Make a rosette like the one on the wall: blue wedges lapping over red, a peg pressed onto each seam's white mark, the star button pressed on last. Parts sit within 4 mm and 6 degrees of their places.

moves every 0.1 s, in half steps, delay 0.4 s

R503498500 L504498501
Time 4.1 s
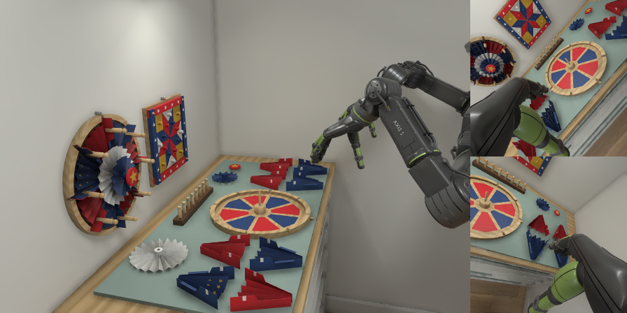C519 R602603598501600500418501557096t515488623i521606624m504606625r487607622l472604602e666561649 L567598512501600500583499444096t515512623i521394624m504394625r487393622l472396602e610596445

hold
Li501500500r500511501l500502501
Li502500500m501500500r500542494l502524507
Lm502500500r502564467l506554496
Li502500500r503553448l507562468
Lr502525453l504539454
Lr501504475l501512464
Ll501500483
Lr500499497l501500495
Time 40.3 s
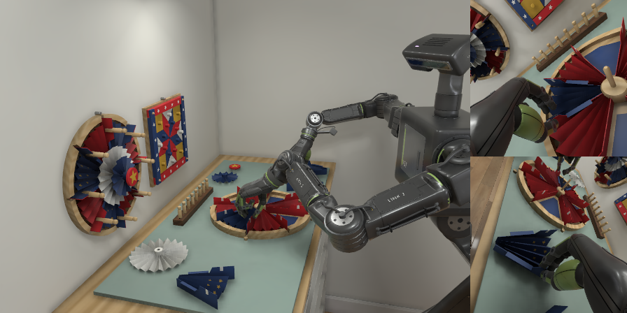C519 R562656643500600500432500426000t515542624i524553625m506554625r490540561l479540555e650593662 L508652545489599502596511472015t515468624i524438625m506438625r490460564l479461557e562623466

Rr500501498l500501498
hold
hold
R502496497r499501499
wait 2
R500492497 L501494496500498500500
R495470493500502500500 L499476489500492500500
R486448486500506500500 L493458477501482498500
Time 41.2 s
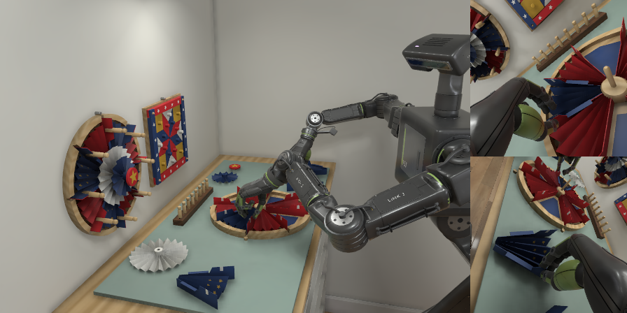C519 R563656643500600500432500426000t515542624i524553625m506554625r490542556l478542551e650593661 L508652545489599502596511472015t515468625i524438625m506438625r490460566l478461560e562623466

R462434470500510500500 L481464441500470497500e493476487
R435432453500512500500 L468482405498460496500e499484466
R413446439500514500500 L460496384501458496500e506494454
R402464430500516500500 L458504377501460496500e509498451
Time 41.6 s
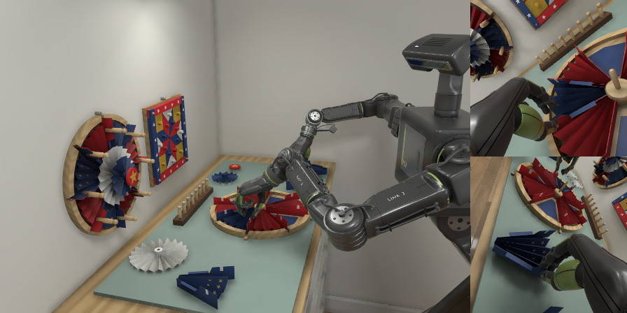C519 R561652643500600500431500427000t515542624i524553625m506554625r490542556l478542551e650593661 L507648544489599502597511477015t515468625i524438625m506438625r490460566l478461560e562622466

R398478426500516500500 L458506377501462496500e510496452
R396486428499514502500 L459504378501462496500e511496457
R396494428499514502500 L461504379501462498500e510494462
R398502429499514502500e393480458 L461506379501464498500e509494466
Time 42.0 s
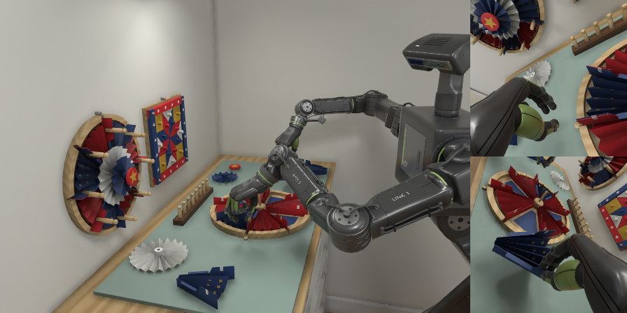C519 R545640632500600500425500434000t515542624i524553625m506554625r490542556l478542551e639591662 L499645523492600499600508506015t515468625i524438625m506438625r490460566l478461560e561619459

R399506427500516503500 L459504378501464498500e505488471
R404508431502516501500 L459502378501462498500
R422512443500516500500 L461502379502460497500
R443510460500514503500 L463502389502460497500
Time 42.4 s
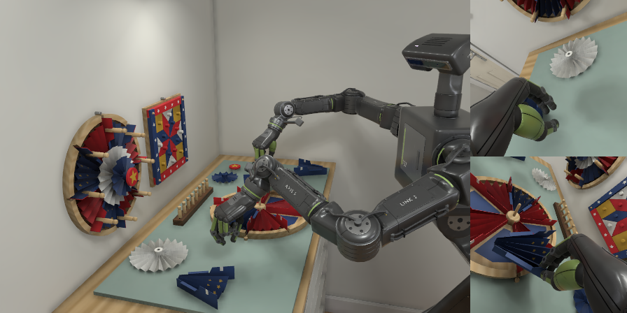C519 R522638616501600499418500443000t515542624i524553625m506554625r490542556l478542551e615587658 L490647496496600498594505534015t515468625i524438625m506438625r490460566l478461560e564618449

R469506481500508503500 L471500411501460498500
L482498439501466498500
R502498501 L492496471500480500500
hold
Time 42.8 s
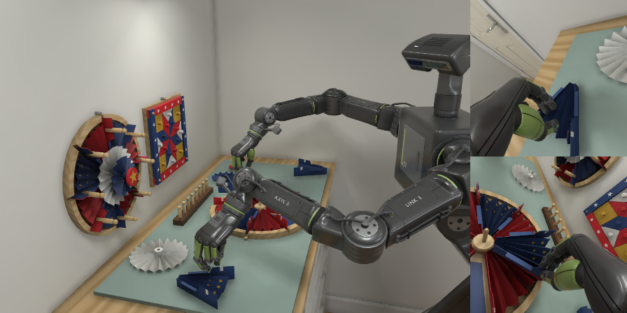C519 R502641603501600500412501453000t515542624i524553625m506554625r490542556l478542551e594584646 L480649470499600500580501560015t515468625i524438625m506438625r490460566l478461560e565615444

L503498500
hold
R503498500 L503500500
R500508503502502507500 L505512497500498500500
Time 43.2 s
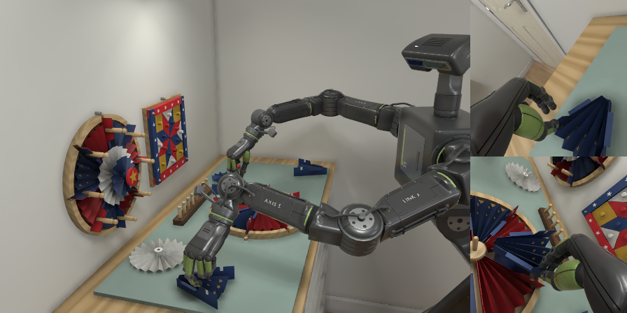C519 R499641602500600500411500455000t515542624i524553625m506554625r490542556l478542551e590585643 L476649459500600500566500575015t515468625i524438625m506438625r490460566l478461560e563612446

R501518506501502511500t502513496r500501500 L508524496
R502528504501502508500 L508528496500498500500
R503534500 L504522498t500494500i500504500m500505500
R508528493e497504498 L501516498
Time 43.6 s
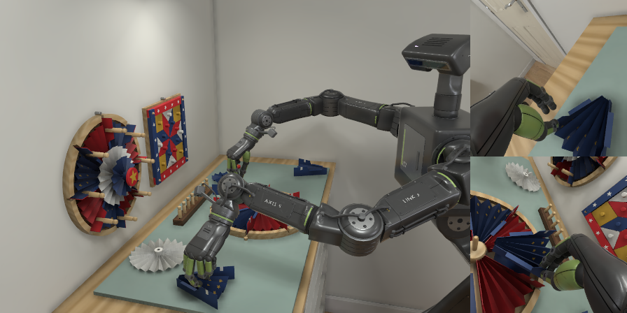C519 R499642602499600500411499455000t515542624i524553625m506554625r490542556l478542551e590585643 L476649459500600500566500575015t515468625i524438625m506438625r490460566l478461560e563612446

R512516492 L503510500t500494500i500505500m500505500
R512506492 Lt500494500i500505500m500505500
R512508492 L503498500t500495500i500505500m500505500
R509508492 Lt500495500i500505500m500505500
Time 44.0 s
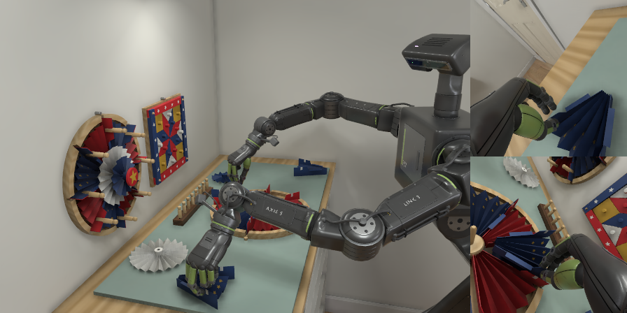C519 R499649602494600501410495456000t515542625i524553625m506554625r490543556l478542551e591587645 L477655458500600500565500576011t515466625i524440625m506440625r490460566l478461560e564615446

R507506495t502510496i498495498m499494497 Lt500497499i500501500m500501500
R504502498t501503499i499498499m500498499 Lt501492497i499502499m500502498r500500499l501500499
R501500498t500499500i500501500m500501500 Lt501487495i498504498m499504497r500500497l501500497
R501498498t500497500i501503500m500503500 Lt502486495i498505498m499506497
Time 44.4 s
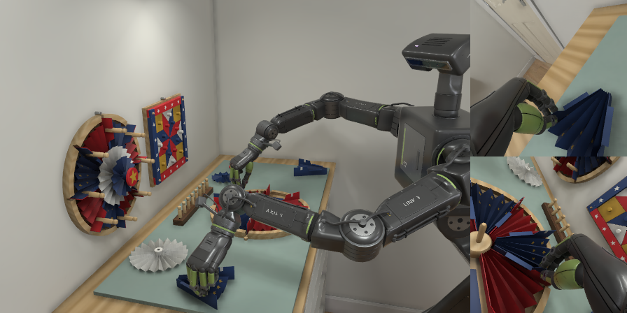C519 R501651601494600501410495456000t515542625i524553625m506554625r490543556l478542551e592587645 L477656458500600500565500576000t515460625i524446626m506446626r490460566l478461560e564616446

Rt500495500i501505500m500505500 Li499506497r500500497
Rt500490500i500509500m500509500r500498504l500498504 Lr500500497l501500497
Rt500491500i499506500m500506500r500499503l500499503 Lm500506497r500500497
Rt500495500i499503500m500503500r500498507l501498506 Lr500500497
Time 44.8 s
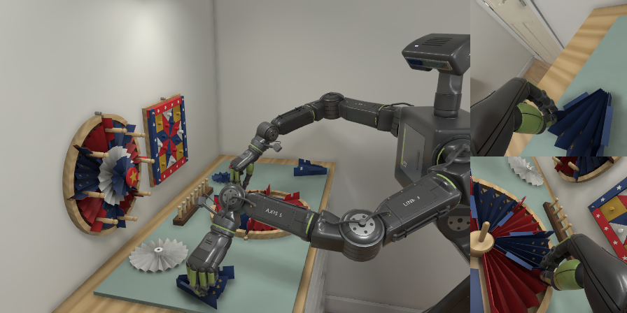C519 R501652600494600501410495456000t515541625i524554625m506555626r490543556l478542551e592588645 L477656458500600500565500576000t515458624i523446625m506446625r490460564l479461558e564616446

Rr500500504 Lt501488495r500500497l500500498
Rm500499500r500500504l500500503
Rr500500502l500500502
Rr500500502l500500502 Lr499499498l500499498
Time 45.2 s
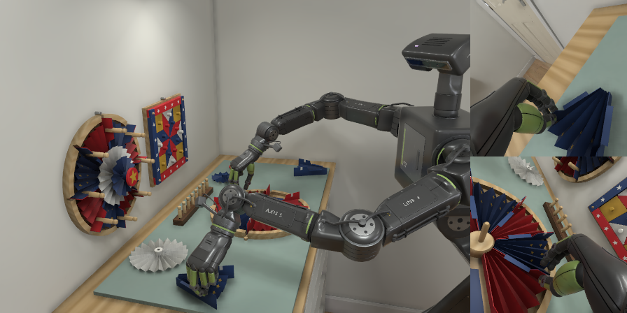C519 R501652600494600501410495456016t515532625i524562625m506563625r490542559l478541554e592588645 L477656458500600500565500576000t515458624i524446625m506446625r491460561l479461555e564616446

Rl501499502
Rr500500502
Rr500499501
Rr500499501 Lt501488496r500498499l500499499
hold
R503494500500498500500 L504494501
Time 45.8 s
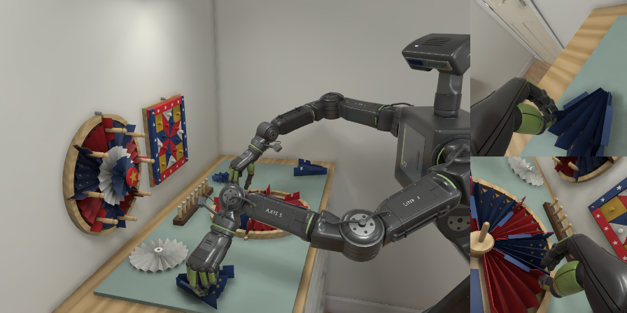C519 R501652600494600501410495456015t515531625i524562625m506562625r490541565l479539559e592588645 L477656458500600500565500576000t515458624i524446625m507446625r490459557l479460552e564616446

R508476503500492500500 L511478512500504500500
R515460510500486500500 L520460526500506500500
R541466532500472500500 L536454554500510500500e501492493
R565480557500462497500 L553458578500512500500e501496496
R579492571500460497500 L563466594500512500500
R585500573500460497500 L565474601500510500500
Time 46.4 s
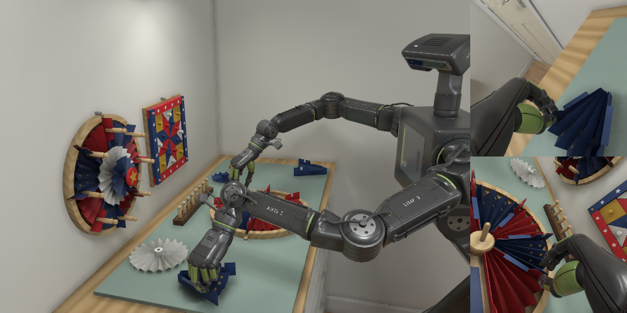C519 R502649601494600501412495452015t515531625i524562625m506562625r490540566l479539559e593587646 L478653460500600500566500575000t515458624i524446625m507446625r490458556l478459551e564616446

R587504574501462498500 L566482604501510498500
R585506573501464498500 L566484604501510498500
R584506572500466497500 L566486604501510498500e487506548
R585504573501466496500 L566488604501510498500e480478541
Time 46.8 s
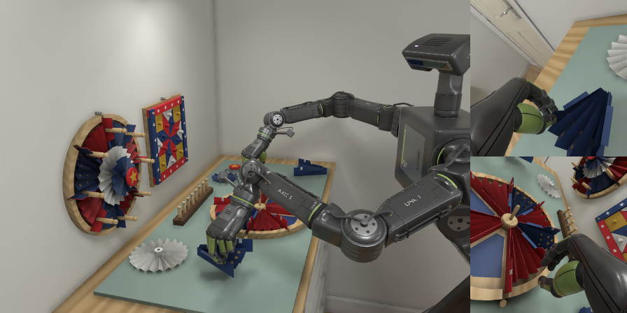C519 R516646613495600499428496431015t515531625i524562625m506562625r490540566l479539559e604589653 L490645477499600500572501569000t515458624i524446625m507446625r490458556l478459551e564615445

R585504573502466497500 L567490602501510498500e475450534
R585506573502464497500 L568492600501510498500e473438540
R585504573502464497500 L567494602501510498500e476440553
R585504573501464496500 L565496601501512498500e481450562
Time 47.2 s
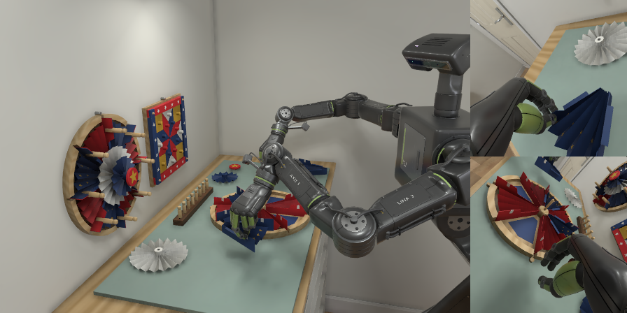C519 R535647629497600498449497414015t515531625i524562625m506562625r490540566l479539559e619592659 L504642501499600500577500563000t515458624i524446625m507446625r490458556l478459551e563618453

R584504572501462496500 L565496601501512498500e487456571
R579504565502460497500 L563500594500512500500e490446577
R561500551502462497500 L553500578500512500500e495446560
R542498534502468497500 L539502557501510498500e500460548
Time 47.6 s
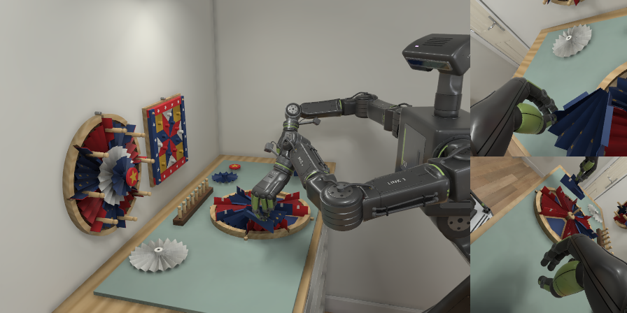C519 R553648645498600499474498403015t515531625i524562625m506562625r490540566l479539559e629592661 L519640523500600500582500557000t515458624i524446625m507446625r490458556l478459551e557606462

R522498515502480497500 L520500529501506498500e500472528
Le501492508
hold
hold
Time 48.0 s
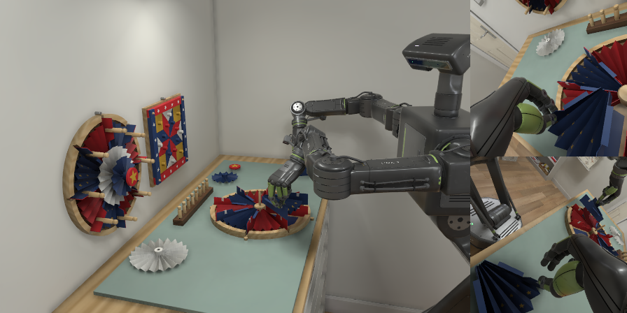C519 R568649659499600499502499400015t515531625i524562625m506562625r490540566l479539559e634592662 L531641543499600499587501549000t515458624i524446625m507446625r490458556l478459551e555595477

hold
R503498500
R503498500
R503498500
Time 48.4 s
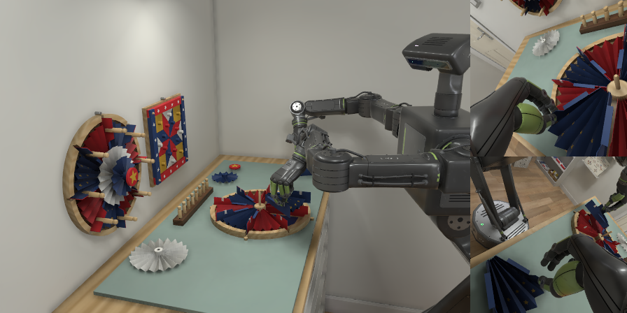C519 R569649660500600500508500400015t515531625i524562625m506562625r490540566l479539559e633592662 L533641545500600500588500548000t515458624i524446625m507446625r490458556l478459551e555592480

R503498500 L502498497
hold
hold
R493500499 L507508498497500500500e499494507
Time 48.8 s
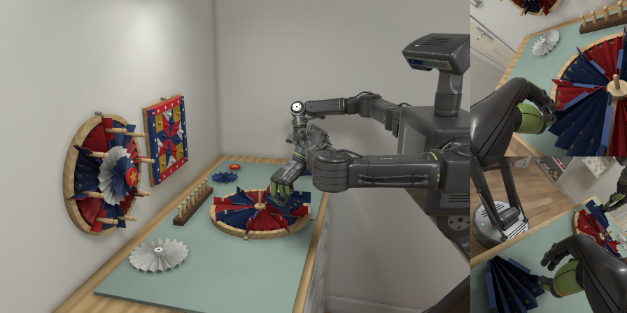C519 R570649660501600500508500400015t515531625i524562625m506562625r490540566l479539559e633592662 L533641545500600500588500548000t515458624i524446625m507446625r490458556l478459551e555592480

R486504499502500501500 L511520496494500501500e500492513
R488512498 L507530498e500496513
R497520498 L501534498498500499500e501494508
R502524497 L497528500e501490511
R502520497t500506500i500496500m500495500 L493514505e502490514
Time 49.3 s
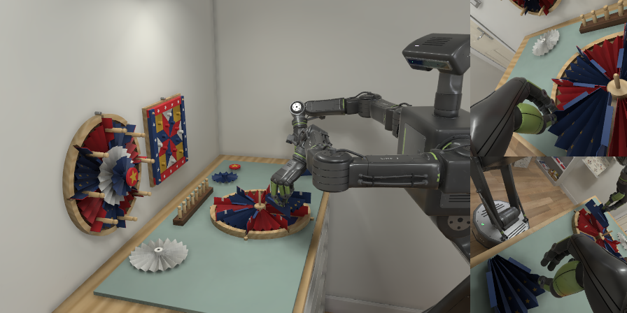C519 R569650661500600500508500400015t515531625i524562625m506562625r490540566l479539559e633592662 L533642545500600499588501548000t515458624i524446625m507446625r490458556l478459551e555592481

R501512498 L492508507
R501506498t500506500i500495500m500495500 L492508504i499505499m499507497r500499500
R502502497t500506500i500495500m500494500 L493508502
Rt500506500i500495500m500495500 L496506502t501491497i499504499m499505498
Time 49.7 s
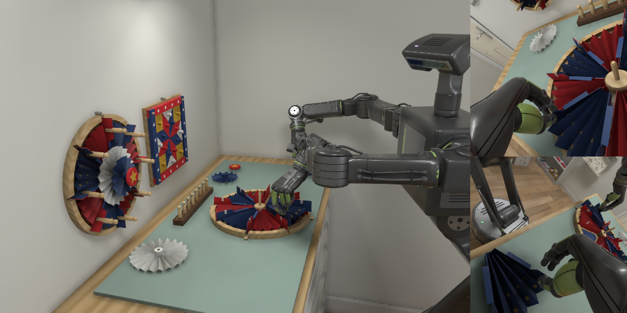C519 R567654661500600500508500400015t515531625i524562625m506562625r490540566l479539559e631593661 L534649545500600497588501548000t515458624i524446625m507446625r490458556l478459551e556590482

Ri500495500m500495500 Lt500497499i499501499m500502499
Rt500504499i499499500m500499499 Lt500501500i500499499m501499500r500501500
Rt501508497i499498499m500497498r500500499l500500499 Lt500503500i500497500m501496500
Rt501513495i498496498m499495497r500500497l500500497 Lt500505500i500495500m500495500
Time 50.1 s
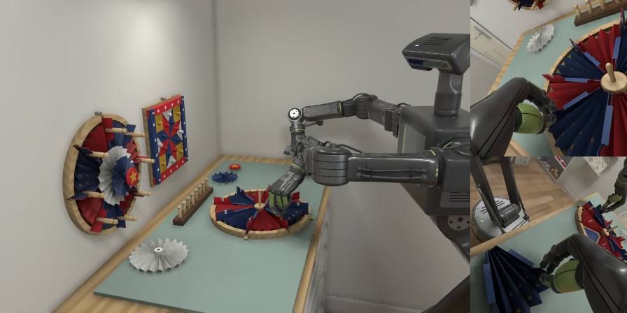C519 R567656661500600500508500400003t515538625i524557625m506556626r490540566l479539559e630593661 L531651546500600497588501548000t515458624i524446625m506446625r490457556l478459551e556590484

Rt501514494i499495497m499493496l501500497 Lt500510500i500491501m500492500r500501502l500500503
Rt501513495i499494497m499492496r500500497 Lt500508500i500494500m500495500r500502506l500501503
Rr500500497l501501497 Lt500505500i500498500m500497500r500500505l501502506
Rm500493497 Lr500501503l500501504
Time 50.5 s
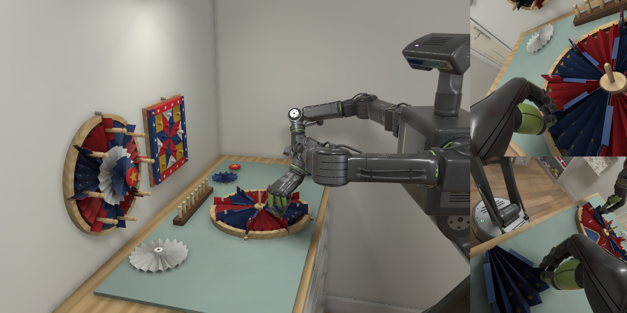C519 R567656661500600500508500400000t515541625i524554626m506554626r490540566l479539559e630593661 L531652547500600497588501548000t515460625i524445625m507445625r490458556l478459551e556591485

Rr500500497 Lr500500502l500500503
Rr500501497l500500498 Lr500500502l500500503
Lr500500502l500500502
Lr500500502
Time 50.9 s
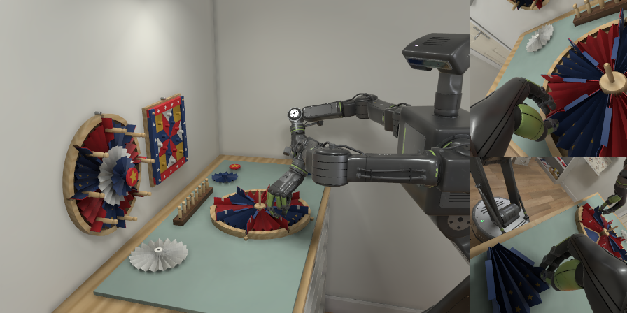C519 R567656661500600500508500400000t515542624i524554625m506553625r490540562l479539556e630593661 L531652547500600497588501548015t515468624i524438625m507438625r490459561l478460554e556591485

Rr500501498l500501498 Lr500500502l501500501
Lr500500502
hold
Rr499501499l500501499
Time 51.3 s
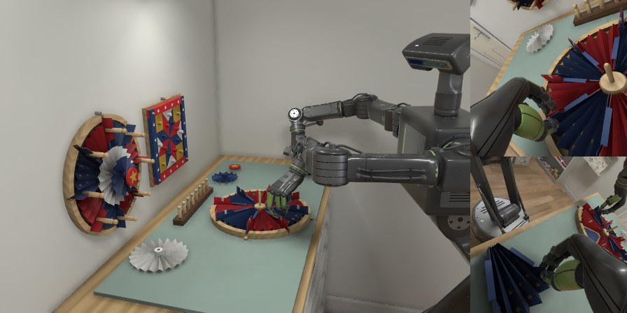C519 R567656661500600500508500400000t515542624i524554625m507553625r490541558l479540553e630593661 L531652547500600497588501548015t515469625i524439625m507438625r490459564l478460559e556591484

hold
hold
R501496496
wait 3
R499476494499510502500 L502476488500508500500t500503500i500496500m500497500
R496456489499522502500 L503454474502518501500
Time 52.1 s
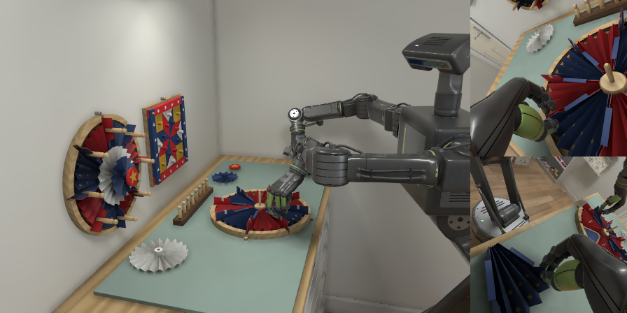C519 R567656660500600500508500400000t515542624i524554625m507553625r490542556l478542551e630593661 L531652547500600497588501548015t515469625i524439625m507438625r490459566l479460559e556591484

R487450474500536500500 L507452439502530501500
R478454460500546500500 L512464405500538500500e505466378
R467460448500552500500 L515472384501540498500e519470354
R462470442500556500500 L521478381501540498500e536480352
R459480436500558500500 L525482379500538500500e554488349
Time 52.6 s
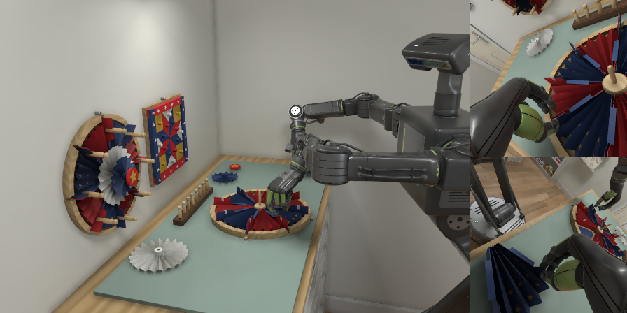C519 R566652660500600500500500400000t515542624i524554625m507553625r490542556l478542551e633592662 L531647544500600497591501542019t515470625i524436625m507436625r490459566l479460559e555588480

R456486434500556503500 L530484378500536500500e574498349
R452488431500556503500 L535484379500534500500e593500357
R452490429499558502500 L536484381500532500500
R452494429499558502500 L539484380501532498500
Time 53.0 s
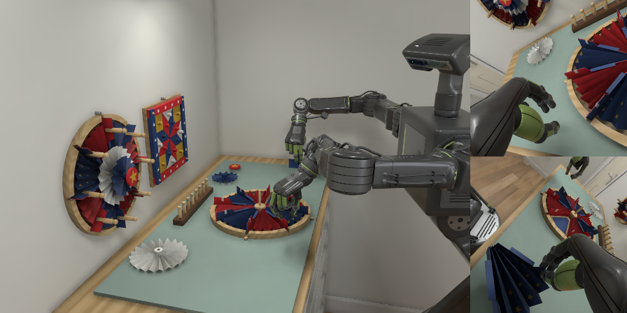C519 R559644649500600500463500407000t515542624i524554625m507553625r490542556l478542551e639591662 L534641521499600498599501513022t515472625i524435625m507435625r490459566l479460559e559582449

R452494429499556502500 L542484380500534497500
R452494429499556502500 L547484384498534499500
R454496430499558502500 L551486385500534500500
R454496433499558502500e429492487 L554486384500534500500e601524470
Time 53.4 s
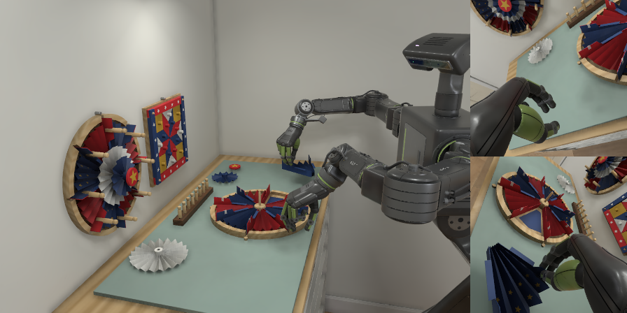C519 R548642634500600500427500432000t515542624i524554625m507553625r490542556l478542551e639591662 L541638495498600499599501487022t515472625i524435625m507435625r490459566l479460559e580582416

R456496439500558500500t501512496m499492496r500501499e420488482 L556484388498536499500e656540484
R460498448500558500500 L560486389502538501500e646544499
R469498455499554502500 L560486399500540500500e609542510
R478496470499546502500 L551486420498540499500
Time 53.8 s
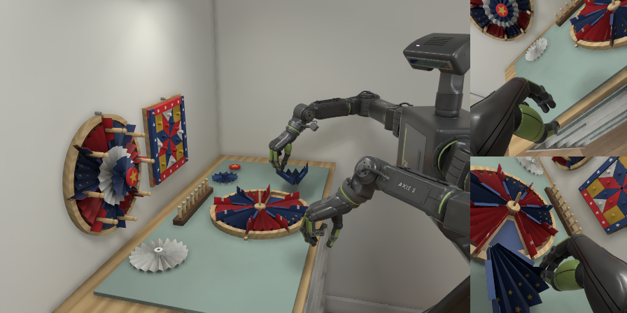C519 R538641619500600500405500468000t515542624i524554625m507553625r490542556l478542551e629591661 L551635470499600500592501462022t515472625i524435625m507435625r490459566l479460559e616588396

R487498484499534502500 L535490446500534497500
R494500495499518502500 L517496472498520496500
R500500500500506500500 L506498492497508498500
L502498501
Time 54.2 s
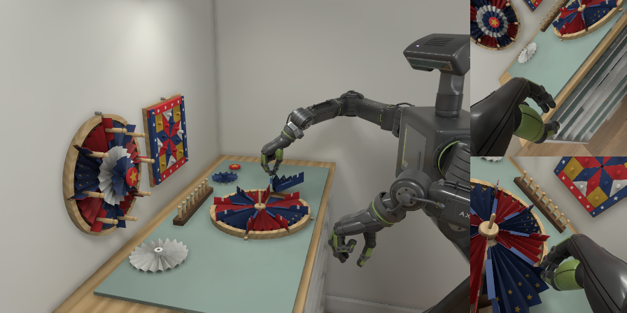C519 R529641607500600500400500509000t515542624i524554625m506553625r490543556l478542551e611589656 L563631447499600500578501438022t515472625i524435625m507435625r490459566l479460559e646597395

hold
L502498501500500500500
hold
R500500503
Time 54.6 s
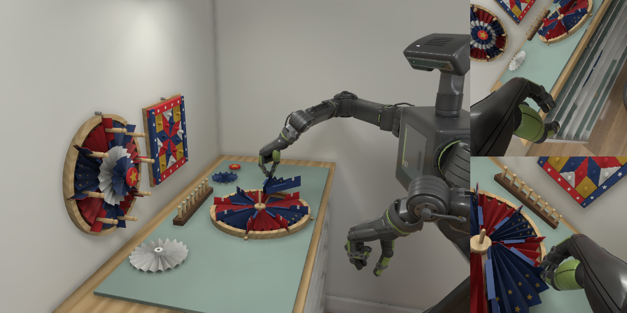C519 R527641604500600500403500525000t515542624i524554625m506553625r490543556l478542551e606589654 L568630439500600500567500425022t515472625i524435625m507435625r490459566l479460559e650599396

hold
R500502503
hold
R502498501
hold
R502504501502500501500
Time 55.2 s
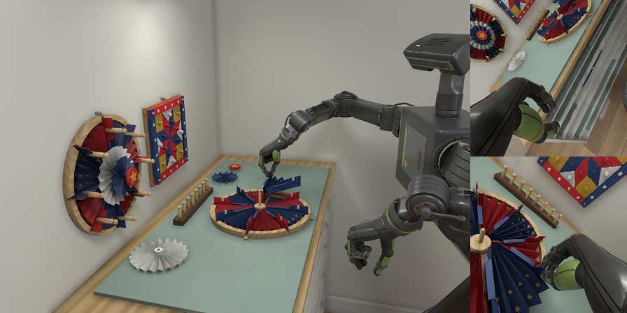C519 R527641605500600500403500525000t515542624i524554625m506553625r490543556l478542551e606589654 L568630439500600500567500425022t515472625i524435625m507435625r490459566l479460559e650599396

R504516501502498504500
R506526499502498504500
R504534498
R500534497
R495522493i499495498
